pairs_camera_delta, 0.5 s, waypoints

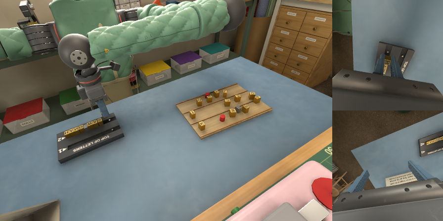R -576 -33 365, 8 74 66, 93 -30 22, 110. L -209 2 589, 9 74 67, 47 56 -68, 17. Camera 442, -8 -74 -66

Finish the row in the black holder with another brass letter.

R: position x=+0 y=-1 z=+0 | L: position x=-6 y=+5 z=+1 rotation rx=-0.2 ry=+0.0 rz=+0.4 grip=-7
